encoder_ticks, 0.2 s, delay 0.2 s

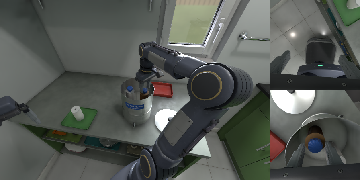R joints 21 -3 1 92 -19 84 161, 337 -416 245, 1 0 -100, 2 100 0, 46. L joints -27 18 2 75 -18 96 28, 429 121 312, 0 0 -100, 0 -100 0, 110. Torso joints 412. Base. Head -43 42. Camera 33 -57 652, 55 -50 -67, -68 -74 0
2293,2010,2058,3100,1836,2998,3883,46,1742,2254,2066,2902,1842,3145,2365,110,412,0,0,2048,1563,2525

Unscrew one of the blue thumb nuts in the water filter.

2296,2014,2053,3122,1835,2971,3884,22,1742,2254,2066,2902,1842,3145,2365,110,412,0,0,2048,1563,2525
